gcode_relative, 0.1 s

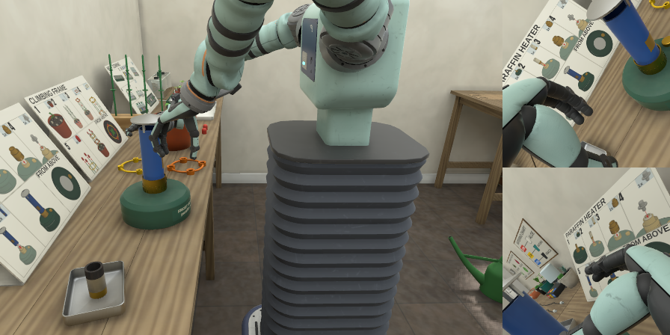R 497 -66 197, -28 96 1, 96 28 1, 81, tips 13 -9 104, 18 86 105, 4 87 105. L 365 225 242, 0 -1 -100, -95 32 0, 49, tips 13 -8 105, 18 -70 105, 3 -70 105. Base. Camera 246 894 495, -4 -92 -39, -100 3 2

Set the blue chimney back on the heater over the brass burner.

M2
